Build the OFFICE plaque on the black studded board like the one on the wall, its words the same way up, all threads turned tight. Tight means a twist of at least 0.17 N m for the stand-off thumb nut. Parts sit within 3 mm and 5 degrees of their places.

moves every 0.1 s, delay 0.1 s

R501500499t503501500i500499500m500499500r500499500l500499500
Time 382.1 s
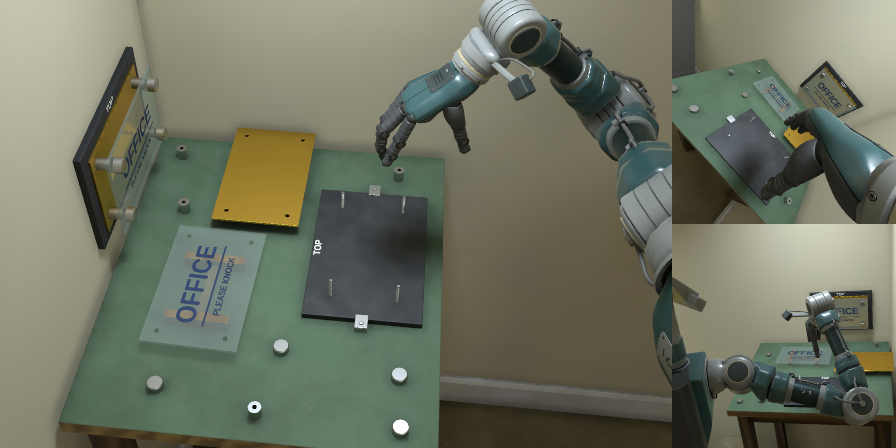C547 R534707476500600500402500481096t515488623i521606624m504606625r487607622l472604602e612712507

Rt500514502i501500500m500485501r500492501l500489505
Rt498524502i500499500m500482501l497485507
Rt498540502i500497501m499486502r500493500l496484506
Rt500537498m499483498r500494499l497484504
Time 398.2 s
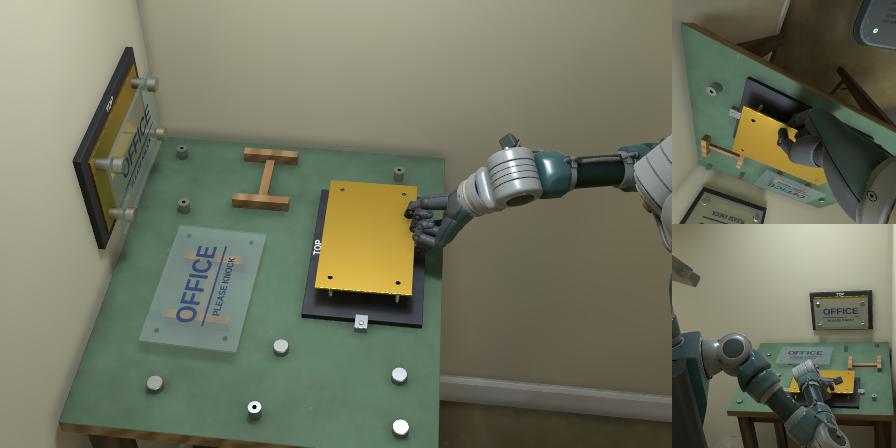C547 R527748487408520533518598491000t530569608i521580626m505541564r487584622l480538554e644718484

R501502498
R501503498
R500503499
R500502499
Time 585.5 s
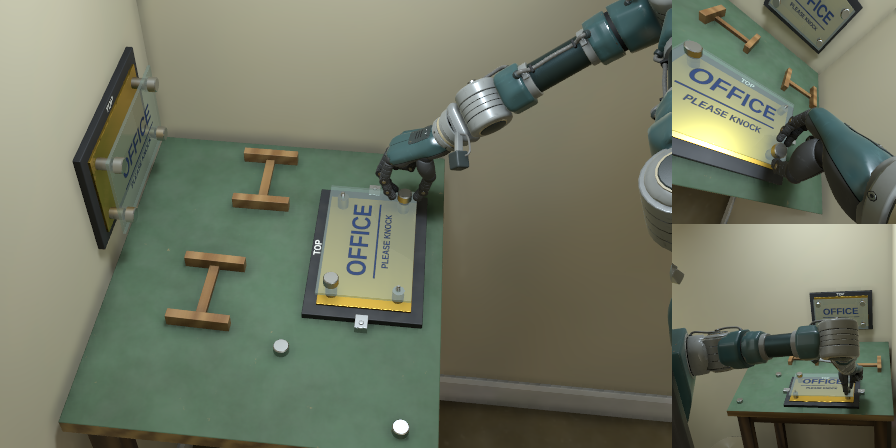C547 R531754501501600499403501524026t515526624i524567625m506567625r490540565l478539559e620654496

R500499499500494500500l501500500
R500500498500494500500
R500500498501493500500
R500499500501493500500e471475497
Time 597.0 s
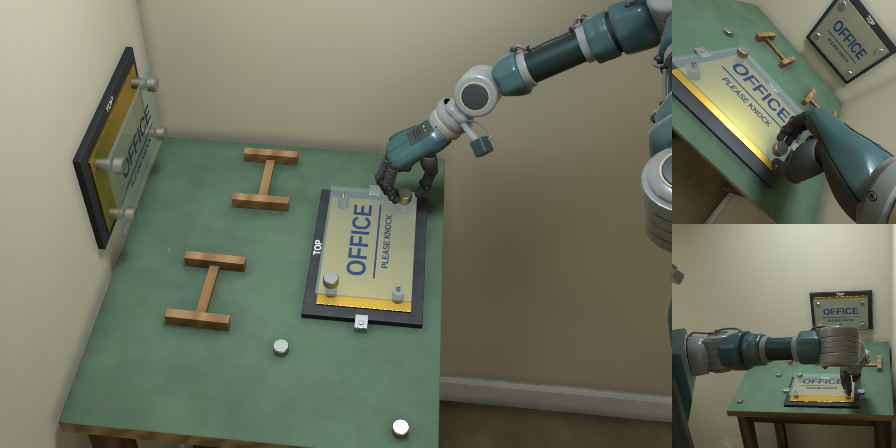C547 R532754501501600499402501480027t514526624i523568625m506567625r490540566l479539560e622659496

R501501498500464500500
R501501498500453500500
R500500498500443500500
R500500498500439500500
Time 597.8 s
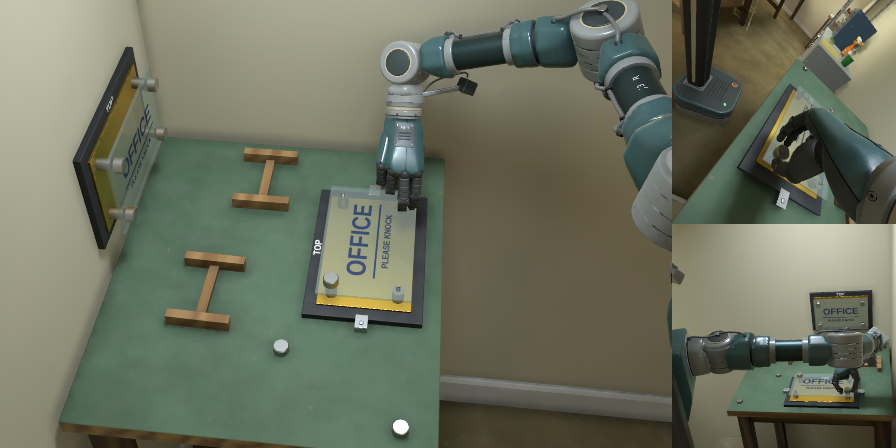C547 R532754501500600499506499400026t515526624i523567625m506567626r490540566l479539560e598674500

R501499499501450500500
R501500499501472499500t500501500
R502500499501490499500
hold
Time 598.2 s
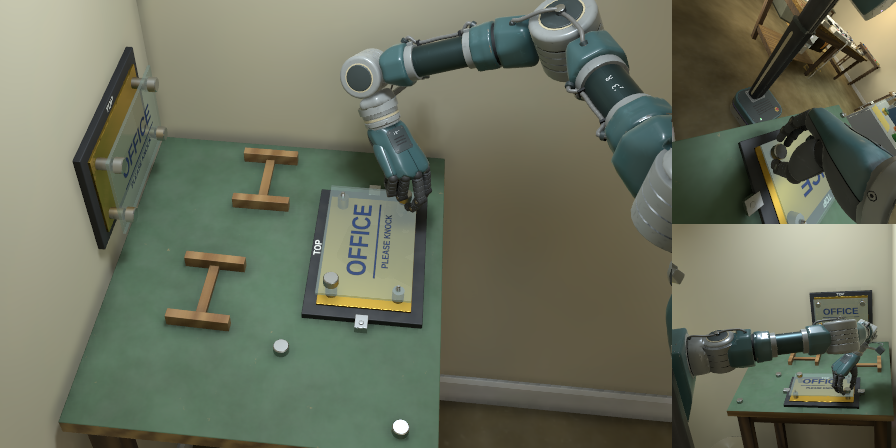C547 R531754501501600500559499419027t515525624i523567625m506567626r490540566l479539560e584672498

hold
R502500499t500502500
hold
R502501499
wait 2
R501499500500501500500i500496501m500494500
R501498500500503500500t500501500
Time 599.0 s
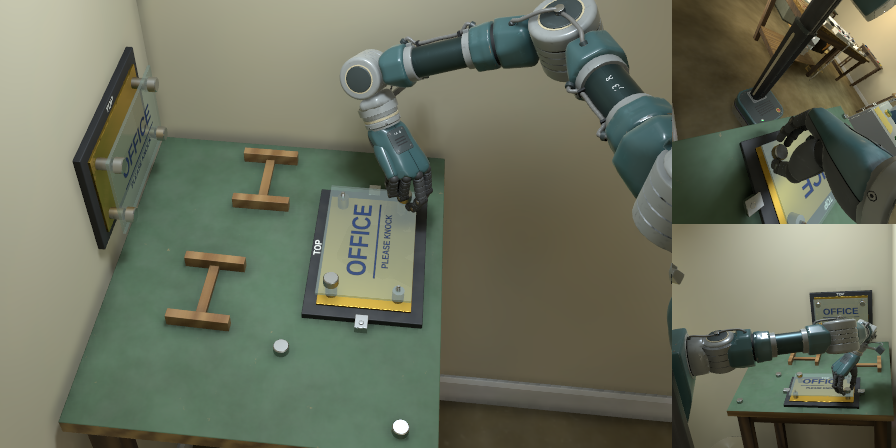C547 R531754502501600500559500420027t515526625i523567625m506567626r490540566l479539560e583672498

R501498500500504500500i500495500m500494500
R501498499500504500500i500493500m500494500
R501499499500503500500i500493499m500499499
R501499499500507500500t500502500i500498500m500497499
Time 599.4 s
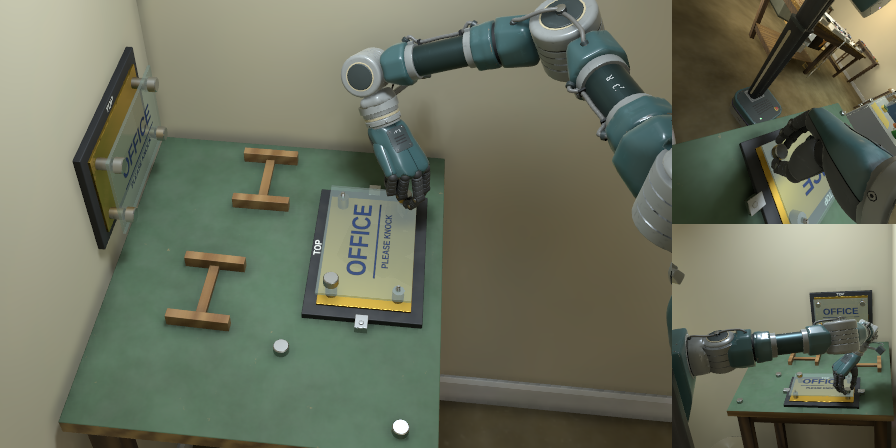C547 R531754502501600500556499417021t515526625i523562626m506562626r490540566l479539560e584672498

R501499500501526500500t501509498i499497498m500495497l500500499
R501499500501546500500t502516496i499495498m500492497r500500497l500500497
R502499500500558501500t502514496i499493497l501500497e546507505
R502499499500561501500t502514496i499492497m499492496r500500497
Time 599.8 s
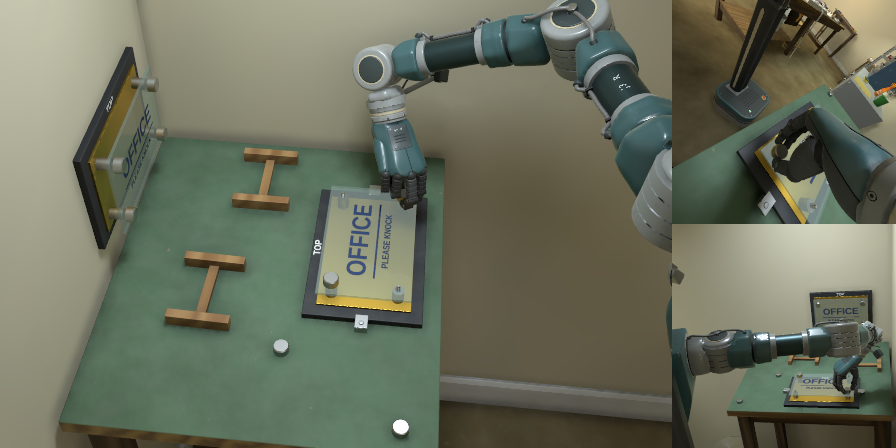C547 R531754502501600501525500403018t514528624i524561626m506561626r490540565l479539559e590672499

R502499499500561501500t502514496i498491497m499490496r500500497l501501497
R502499499500561500500t503516495i498491497
R502499499500561500500r500500497
R502498499500558501500r500501497l500500498
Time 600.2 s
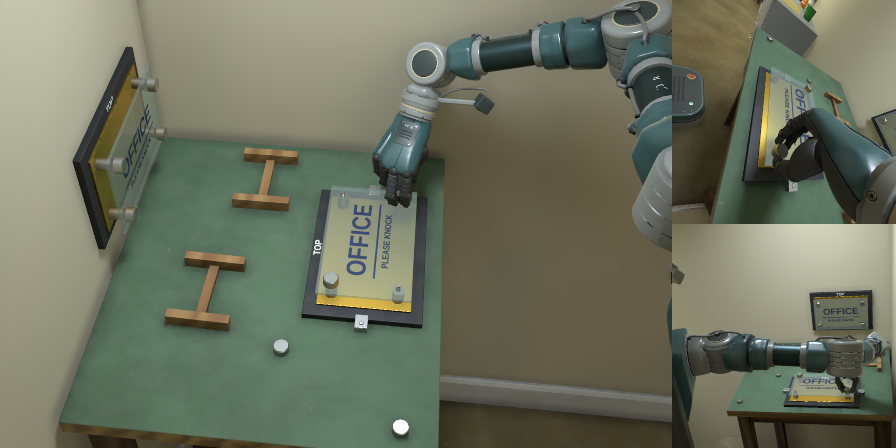C547 R531754501501600500444501417017t514529624i524561625m506561625r490540561l479540555e612674499

R502498499500546501500l500500498
R502499499500534501500
R502499499500527500500i498490497r500501498l500501498
R502499499500525500500
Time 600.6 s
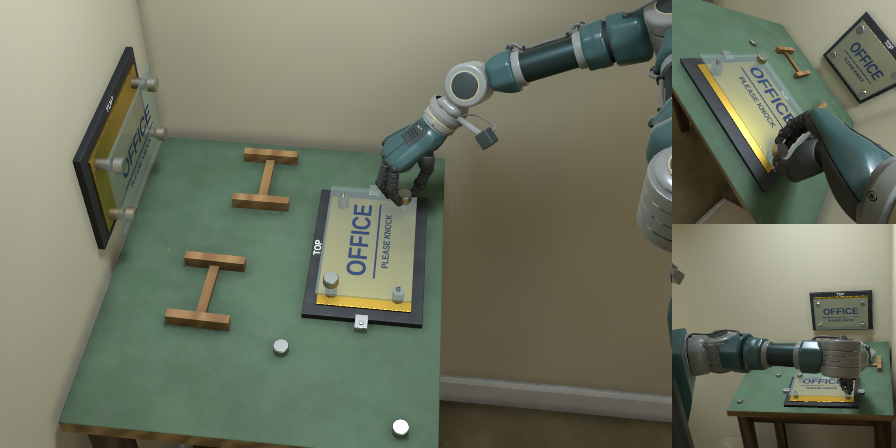C547 R531755501501600499406501465017t514530624i524561625m506561626r490541558l479540553e623665497

R502499499501523499500e484466499
R502499499501519500500r499501499l500501499
R503499497500514500500e491486499
R503500497499512500500e512511500
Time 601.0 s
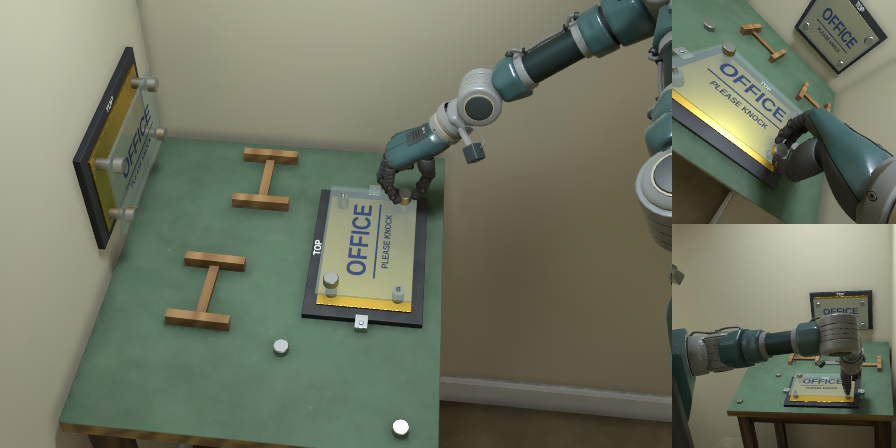C547 R531755501501600499400501501016t516530624i524562626m506561626r490542556l478541551e617651496

R503500497500512500500
R503500498500513499500
R503500498500513499500t501514496i498489496r500501500
R504501498500512499500
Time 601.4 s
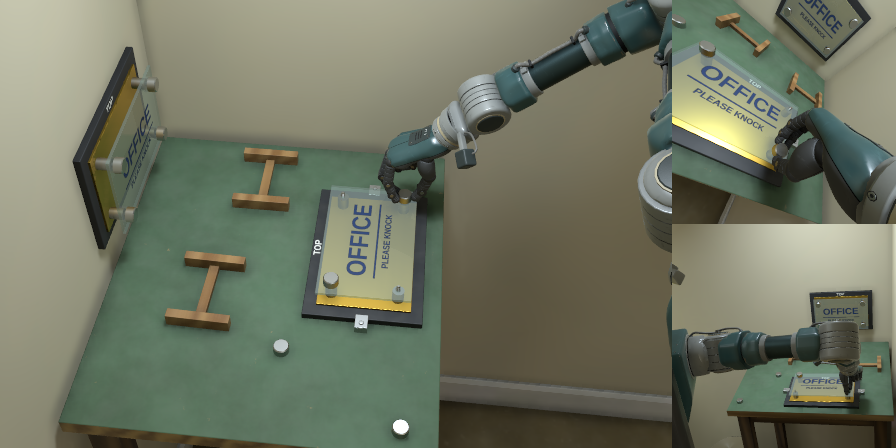C547 R531755501500600498402500518016t516530624i524562626m506561626r489542556l478542551e622657496

R504501498500512499500
R504501498500512499500
R504501498500515499500
R504501498500529498500
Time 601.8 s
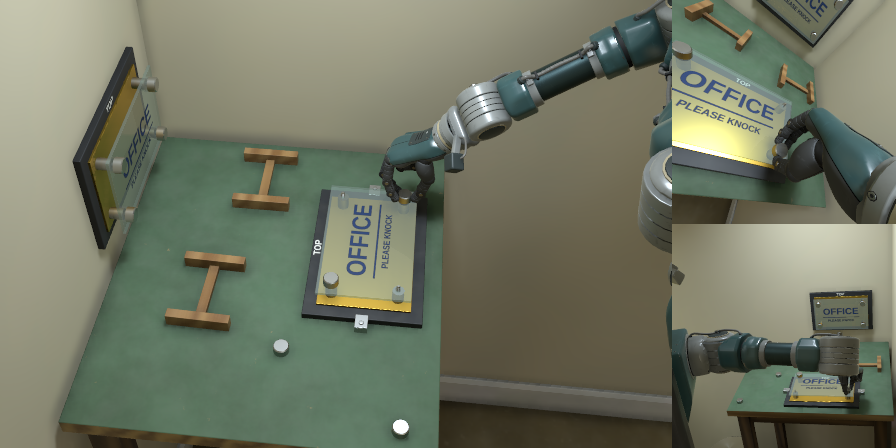C547 R531755501500600498406500535016t515530624i525561626m506561626r490543556l478542551e626664495

R502501498501544498500
R502500498501555499500e478532505
R502500498501559499500
R502500498500561499500
